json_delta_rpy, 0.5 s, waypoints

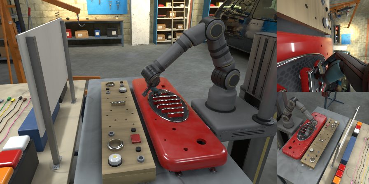R 366 -98 931, -58 -16 -80, 26 -96 0, 9, tips 12 24 104, 13 53 105, 5 37 56. Base. Camera 623 846 1374, -15 -90 -41, -99 16 0

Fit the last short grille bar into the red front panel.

{"arm": {"position": {"x": -0.2, "y": -1.2, "z": 28.7}, "rotation": {"roll": 3.9, "pitch": -2.8, "yaw": 2.9}, "grip": 0.00, "thumb": {"thumb_x": 0.3, "thumb_y": 6.0, "thumb_z": -2.0}, "index": {"index_x": 0.2, "index_y": -6.0, "index_z": -1.9}, "middle": {"middle_x": 0.0, "middle_y": 1.0, "middle_z": -3.4}}}
